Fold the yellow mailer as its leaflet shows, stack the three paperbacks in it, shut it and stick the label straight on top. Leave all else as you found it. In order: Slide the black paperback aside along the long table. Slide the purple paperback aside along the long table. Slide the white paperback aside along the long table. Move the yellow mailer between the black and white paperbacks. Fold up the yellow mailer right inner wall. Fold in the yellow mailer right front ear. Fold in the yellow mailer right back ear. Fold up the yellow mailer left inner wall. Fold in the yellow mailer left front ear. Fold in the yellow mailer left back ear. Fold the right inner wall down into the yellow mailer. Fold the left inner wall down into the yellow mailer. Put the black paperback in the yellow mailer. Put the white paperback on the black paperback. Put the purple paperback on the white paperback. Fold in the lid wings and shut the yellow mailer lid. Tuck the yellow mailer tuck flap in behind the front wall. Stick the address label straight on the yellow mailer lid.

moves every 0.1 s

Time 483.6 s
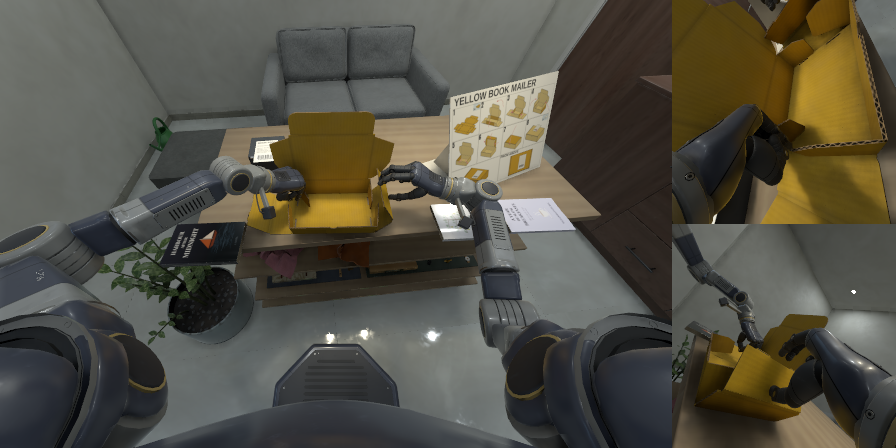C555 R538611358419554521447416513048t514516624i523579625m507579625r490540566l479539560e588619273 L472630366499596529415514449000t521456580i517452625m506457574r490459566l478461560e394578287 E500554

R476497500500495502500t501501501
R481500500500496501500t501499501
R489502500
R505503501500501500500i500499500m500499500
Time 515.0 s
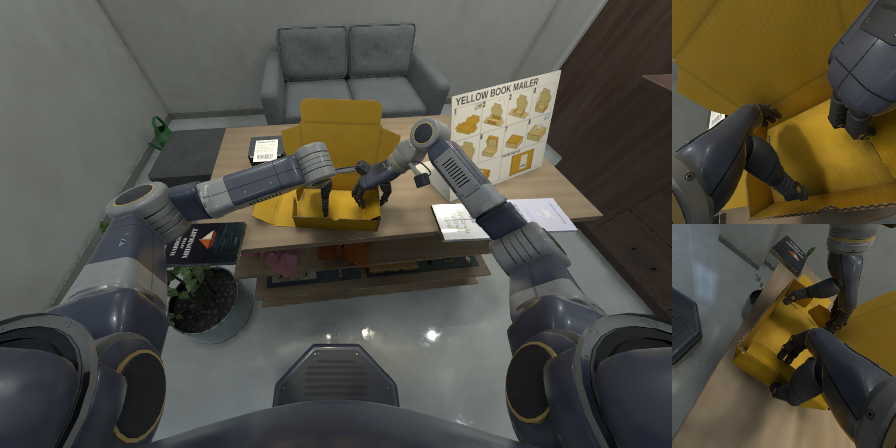C555 R529626357504600500400504500037t515520624i524571625m506572625r490541560l479541554e592593298 L494623360501600499511499401096t515520619i521386620m504385621r487385617l473392599e423578308 E500554

Rt499504500m500499500 L493487496t500508495i500491493m500492493r500492494l499492494
Rt499502500i500499500r500501500 L493487496501500500500t500505497i500495497m500496497r500496497
Rm501500500r500500502l500500501 L492488495502499498500t498510494i500490493m500490493r501492494l498491492
Rt500501500r500499503l500500502 L491490493503497496500t500505496i500496497m500496497r500495497l499494494e489498495
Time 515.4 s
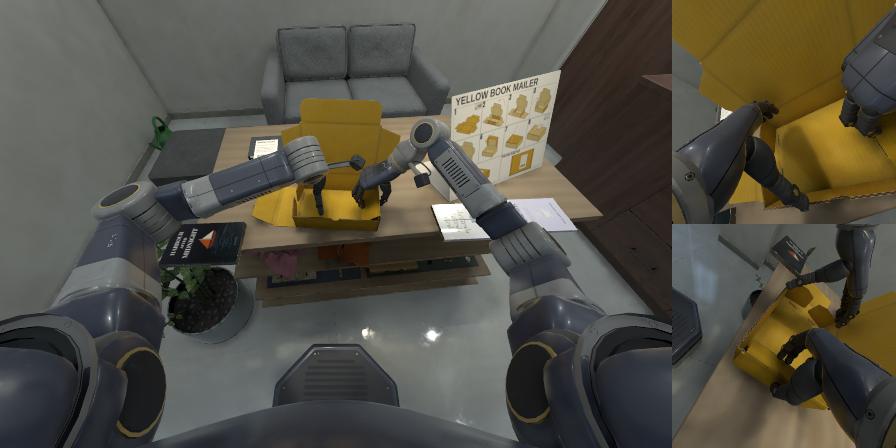C555 R529626357504600500400504500038t514519624i524572625m506572625r490542559l478540553e592593298 L491617359502600501512501401096t515527614i521379614m504378615r487378612l472384593e419577307 E500554

Ri500499500m500501500r500499503l501499503 L490494491503495494500t500509492i500491493m500491493r500492493l498491490
L489498490503494493500r500493494l498492491
Rt500501500r500499502l500500502 L490500489503493492500
L492500490503494492500
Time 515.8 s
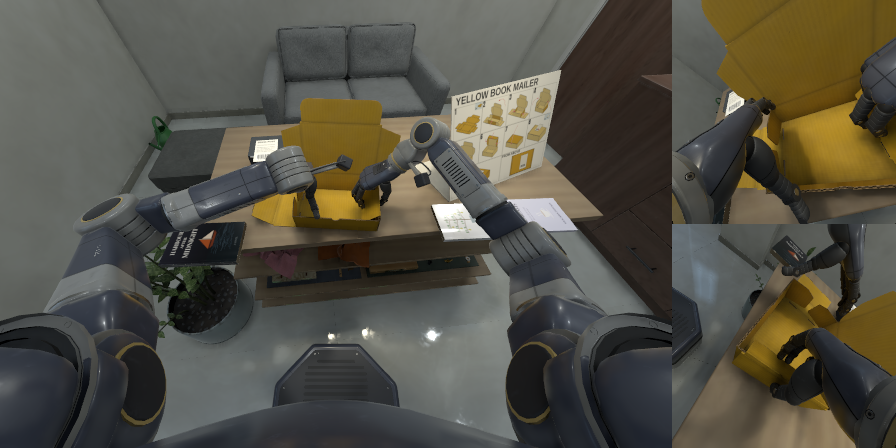C555 R529626357504600500400504500039t515519625i524572625m506573625r490540563l479540557e593593298 L487616355514599508522504403096t515536607i521370608m504369609r487369605l469375584e413580302 E500554

Rr500500502l500500501 L495500494502496495500
Ri499500500l501500501
hold
hold
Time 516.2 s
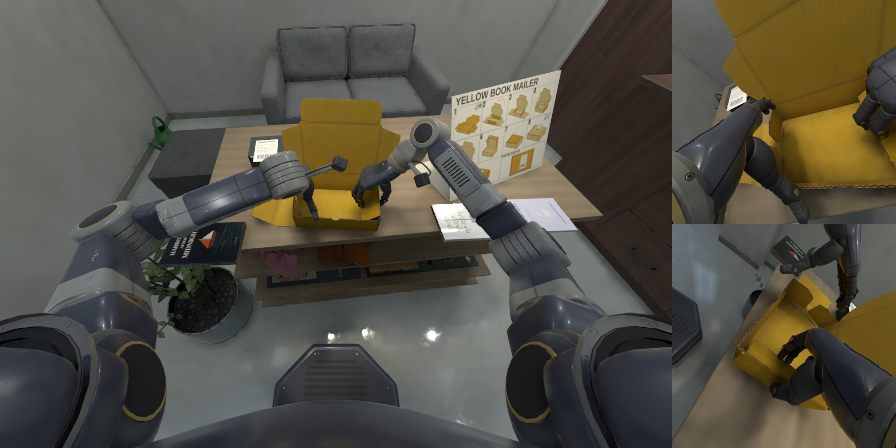C555 R529626357504600500400504500039t515518625i523572625m506573625r490541564l479540558e593593298 L486616354516598509525505403096t515536607i521370607m504369609r488369605l469375583e411582300 E500554

Rt500501500
Ri501500500
L500499498
Rl500500501 L500499497
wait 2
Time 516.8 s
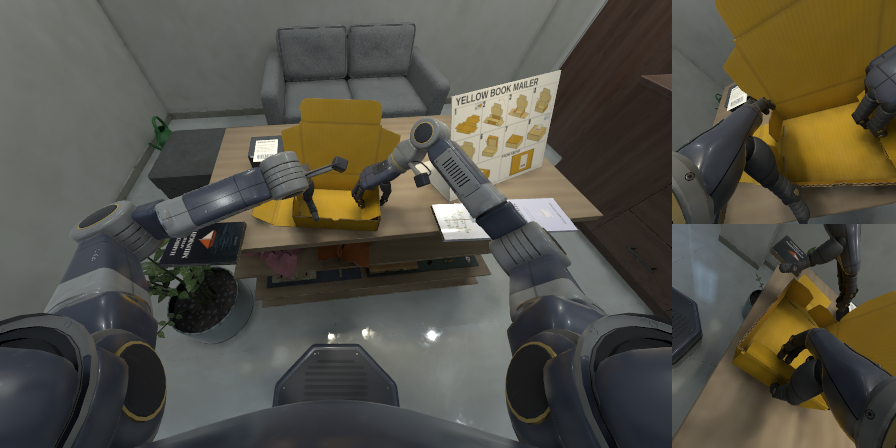C555 R529626357504600500400504500040t515518625i524572625m506573625r490541564l479540559e592593298 L486616354516598509525505403096t515536607i521370607m504369609r488369605l469375583e411582300 E500554

L497508503499502500500
L494515506498504500500
L495515503
L498512498e498502497
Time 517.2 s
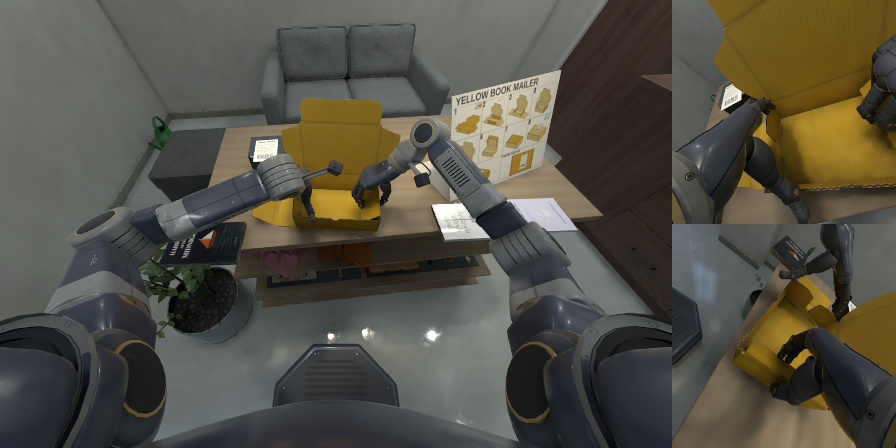C555 R529626357504600500400504500040t515518625i524572625m506573625r490541564l479540559e593593298 L485621355516598506521503402096t515536607i521370607m504369609r488369605l469375583e409584298 E500554

L500509496501500500500e499502498
L500507497503500501500t500499500i500502501m500501500r500502502l501502502
L500506498t500497502i500504502m500502501
L499504498502500500500t500493505i500506504m500503502r500504503l501503503
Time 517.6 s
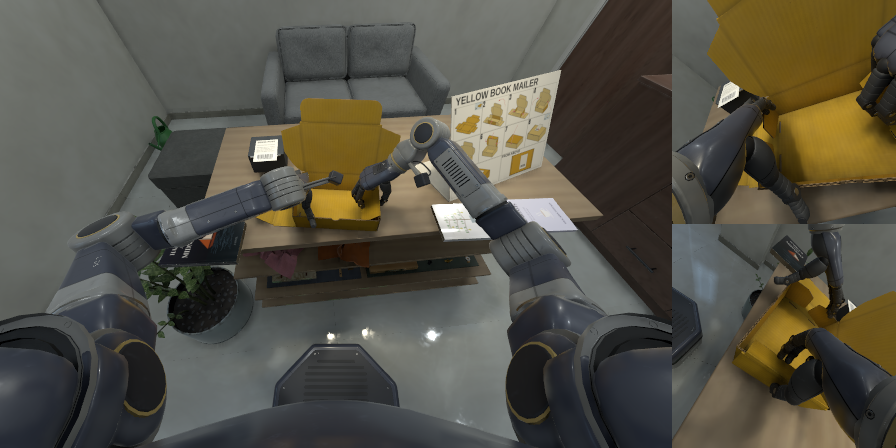C555 R529626357504600500400504500040t515518625i524572625m506573625r490541564l479540559e593593298 L485624355515598509521506402096t515535607i521372608m504370609r487370606l470377585e408586297 E500554

L499504498502500500500t500487509i499509505m500505502
L499504498502500501500t500481511i499511505m500507502r500506504l501503504
L499504499t500487507i500506502m500504501
L499502500501500500500t500495503i500501502m500502502r500505504l501504504
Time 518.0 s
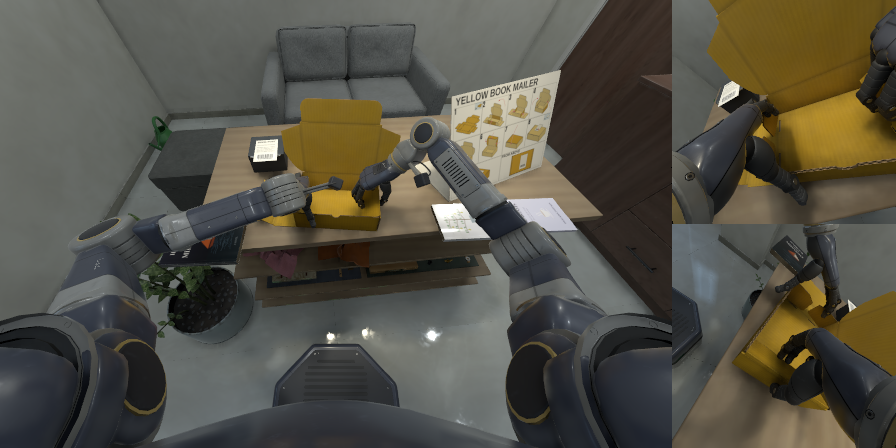C555 R529626357504600500400504500040t515518625i524572625m506573625r490541564l479540559e592593298 L484626354515598511521508403096t515520617i521384614m505377611r487375610l471379589e408587296 E500554

Li500499501
Lt500498501r501503502l500502502
Lt500500501m499501502r501504503l500502502
Lt500501500i500501501m499502502r501505503l500503503
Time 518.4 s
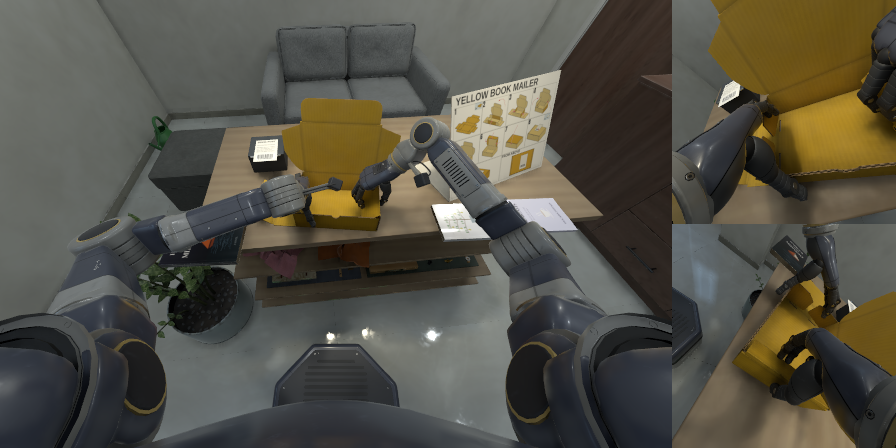C555 R529626357504600500400504500040t515518625i524572625m506573625r490541564l479540559e592593298 L484626354515598512521509403096t515518618i521382615m505377613r487378612l471383592e408587296 E500554

Lt500501500i500499500m499501501r501498498l499496496
Lt500503499i500498499m499499500r501496496
Lt500505497i500497498
Lt500506496i500497498m499498499
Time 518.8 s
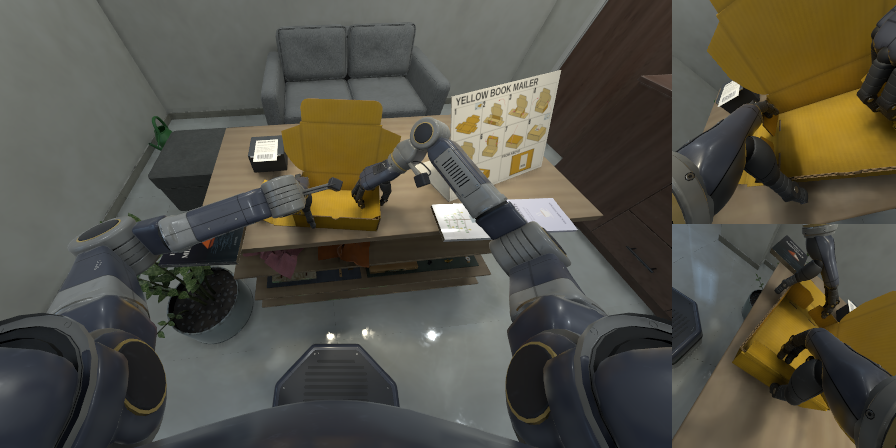C555 R529626357504600500400504500040t515518625i524572625m506573625r490541564l479540559e593593298 L484626354515598512521509403096t515522617i521381614m505378614r487376610l470379589e408587296 E500554

Lt500506496i500497498
hold
Lt500504498i500498499
L500500500499500500500m499498500
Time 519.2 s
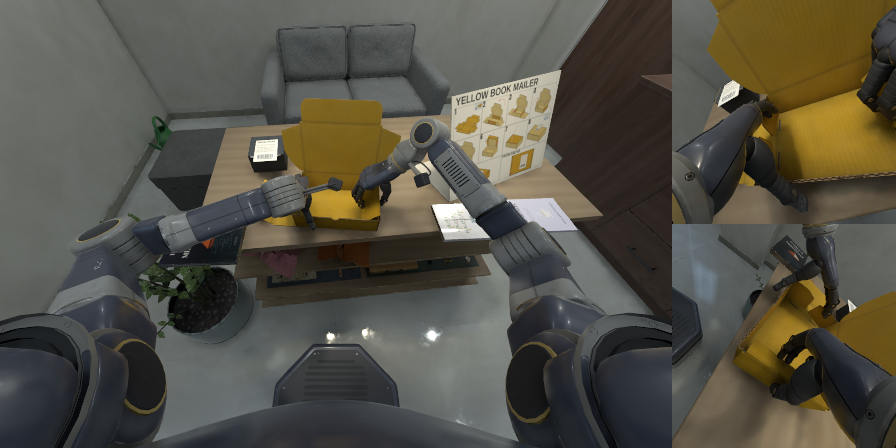C555 R529626357504600500400504500040t515518625i524572625m506573625r490541564l479540559e593593298 L484626354515598512521508403096t514528613i521378612m505377613r487375609l470379588e408587296 E500554

L500501501496500500500t501502499
L500502501495500500500
L500502501494500500500i500499500m499501501r501500500
L500502500495500501500t500496502i500501500r501507505l502505505
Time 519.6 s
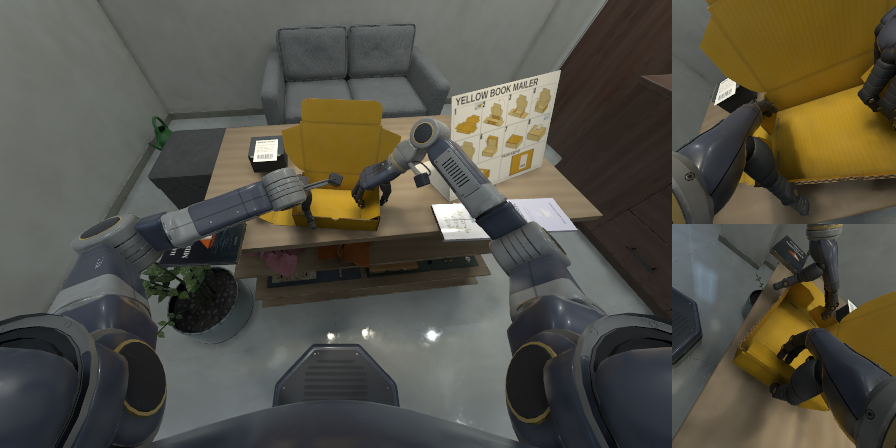C555 R529626357504600501400504500040t515518625i524572625m506573625r490541564l479540559e592593298 L484627355515599507521503402096t515530612i521377612m505375613r486374608l470379588e409586297 E500554

L500502499496500500500t500494504i500502501m499502501
L500502499497500500500l501504504
hold
hold
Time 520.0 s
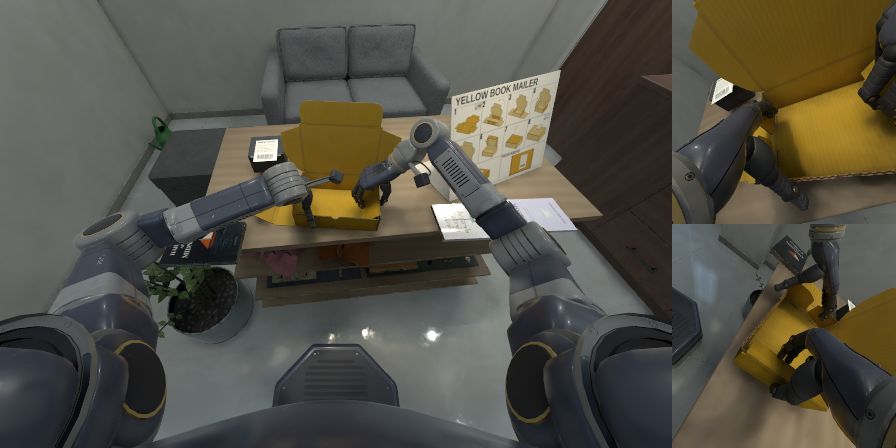C555 R529626357504600500400504500040t515518625i524572625m506573625r490541564l479540559e592593298 L484627355514599502521499402096t515525616i521378613m506378615r486378612l472384594e410586298 E500554

L499501499t501497501i500501501m498500500r502504503
L499501499499500499500l500501501
Lt500497501i500502502m498501501r502505503
Ll500502501
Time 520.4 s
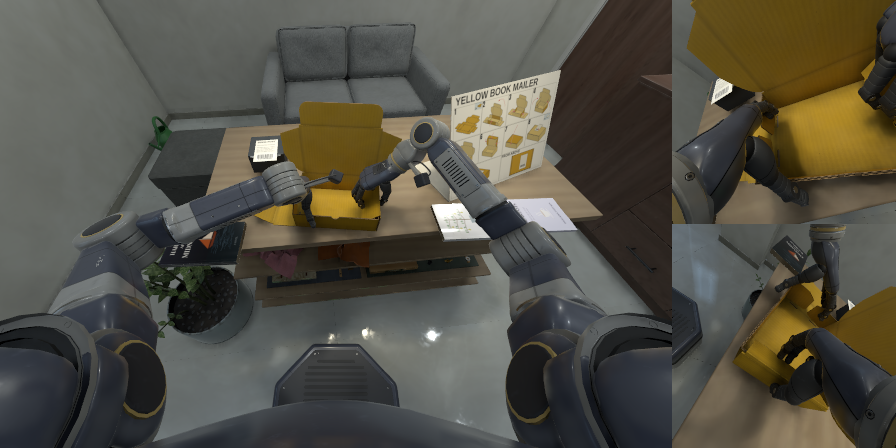C555 R529626357504600500400504500040t515518625i524572625m506573625r490541564l479540559e592593298 L484627354514599501520498402096t516523616i521380615m506380616r486379613l472385595e410586298 E500554

Lt500497501i500502501m498501501r502505503
Li500502501l500501501
Lr501505503
Rt501501500 Lt499498501i500501501m498500500l500501501
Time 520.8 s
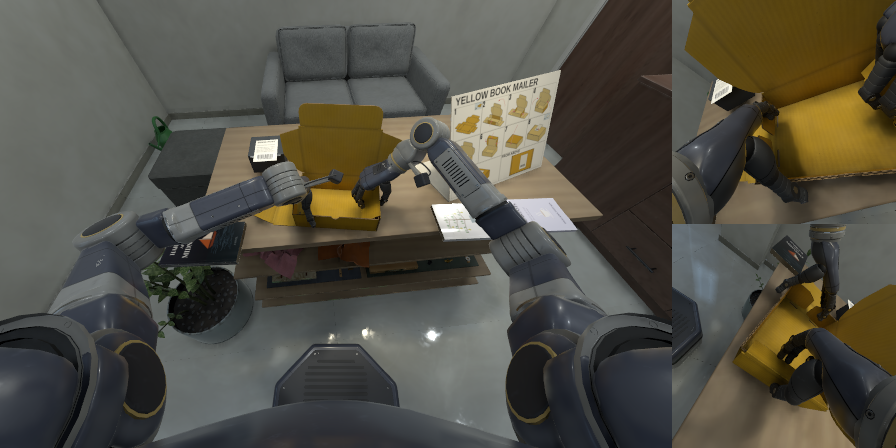C555 R529626357504600500400504500040t515518625i524572625m506573625r490541564l479540559e592593298 L484627354514599501521498402096t516521617i521382616m506382617r486380615l472386595e410586298 E500554

R501501499500501501500t501505499i499496499m500498500 Li500501501m498500501l500502501
R503504499500503505500t501507499m500497500l500500499 Lt500498501m498500501r502505502
R505506499500505507500t500508499i499495500r500500499 Lt500498501i500502501m498500501r502505502l500501501
R505506500t500508499i500495500m500497499l500500498 Lt500498501m498501500r502505503l500501501
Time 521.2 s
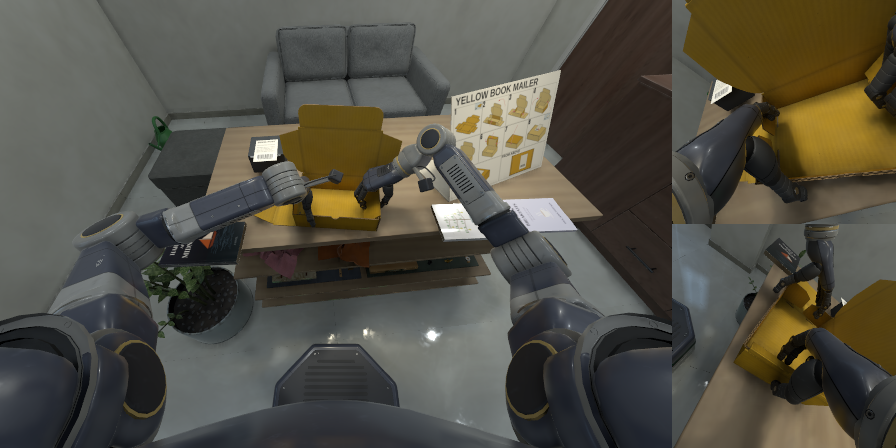C555 R530628357498600500400498505032t515524624i523570625m506571625r490541564l479540558e594596295 L484627354514599501520498402096t515518618i521383617m506383619r486382616l472388597e409586298 E500554

R505504500500501500500t500507499i500494499m500496499r500500498 Lm498501500
R504503499500500498500t500506499i499493499m500496499 Lt500501500m498499499r502502501l500498499
R504503499500500497500t500507499i499492498m500495499l500500499 Lt500503499i500499500m498497499r502498497l500495496
R504503499500500496500t500508498i499492498r500500499 Lt500504498
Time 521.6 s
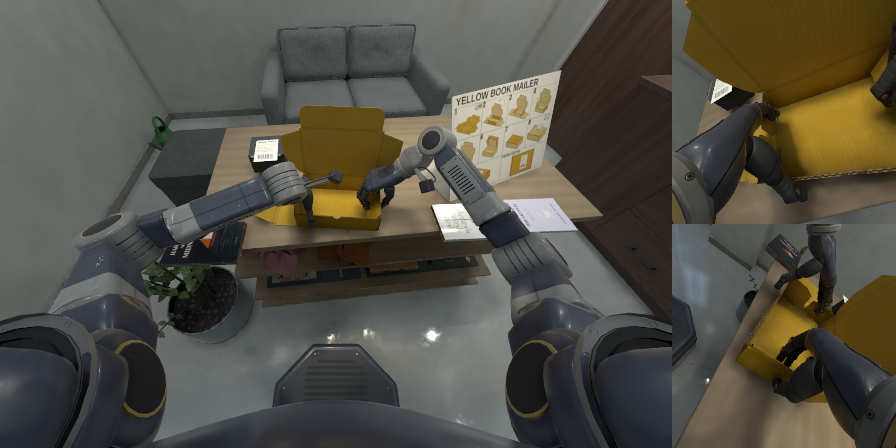C555 R532629357500600500400500505025t515527624i523567625m506567624r490541562l478540556e594596295 L484627354514599501520498402096t515519618i520384617m506384618r486381615l472387596e410586298 E500554

R503503499500500495500t501510498i499492498m500496499 Lt497506497i501498499m498496499
R502502499500500495500t501511497m500496499r500500499l501500499 Lt497504498m497497499l500499499
R502502499t501511497i499492498m500496499 Lt501503499r503501500
Rt501512497i499491498m500495499 Lm496499500r503501501
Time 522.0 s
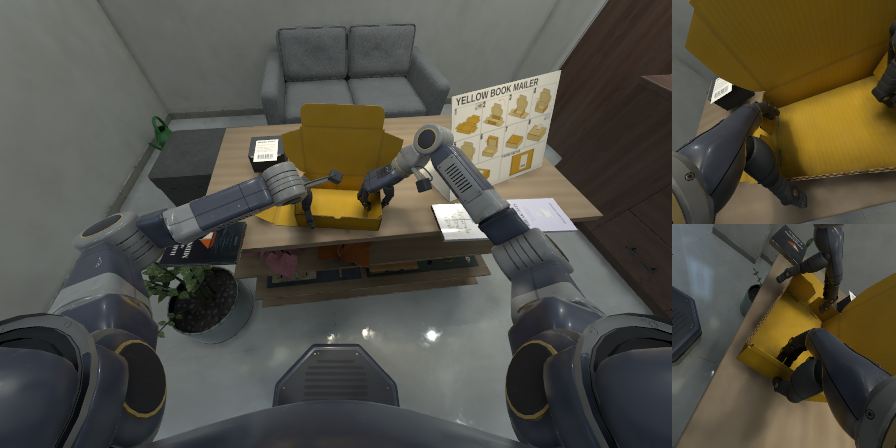C555 R533629357506600501400506505021t515529623i523565625m506565624r490542561l479540555e594595296 L484628354514599501520498402096t513524616i521382616m506381617r485379613l472384594e410586298 E500554

Rt501513497i499491498m500494499 Lm496499500r504502501
R500500499t501514496i499490497m500494498r500500499l500501499 L500499499500500500500
Rt501516496i499490497m499493498 Lm495499500r505503501
Rt501517495i499489497m499493497
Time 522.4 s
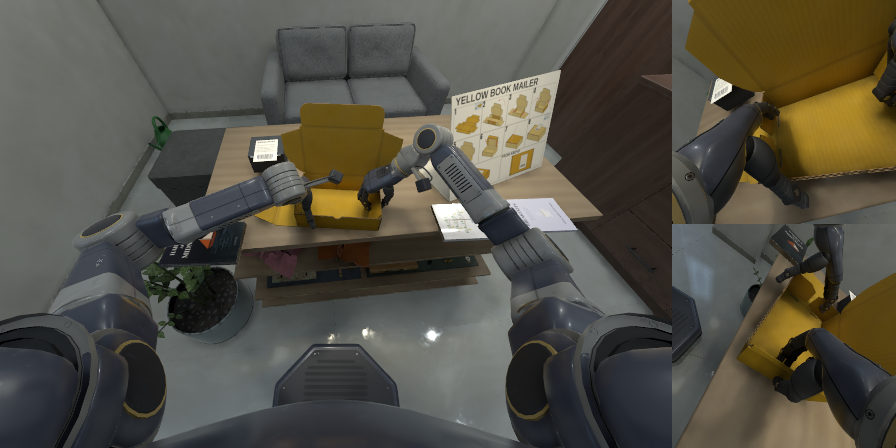C555 R532629357506600500400506505020t515529623i523563625m506564624r490542560l479541555e594595296 L484627354514599501520498402096t515525616i521382616m506381618r486379613l472384593e409586297 E500554

Rt501519495m500492497r500500499l500500499 L500500499r505503502
Rt502520494i498488496m500491497 Lm494500499
Rt502521494i498487496 Lr506503502
R500500499t502522493m499491497r500500499
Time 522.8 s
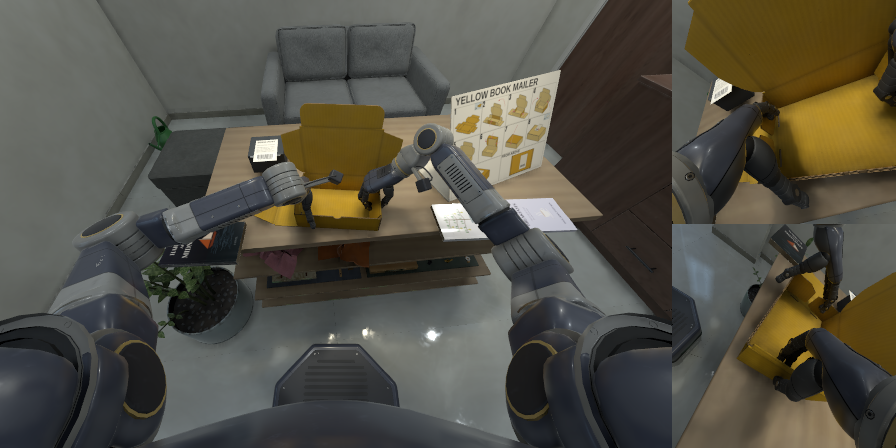C555 R532629357506600500400506505017t515530624i523562625m506562624r490542559l478541554e594595296 L484627354514599501520498402096t515525616i521382616m506382618r486379614l472384593e409586298 E500554

Rt502523492i498487496m499490496l500500499 Lm494499499r506504501
R500501499 Lm493498499
R501501499499500499500t502524491i498486494m500489495 Lm493498499r507504501
hold
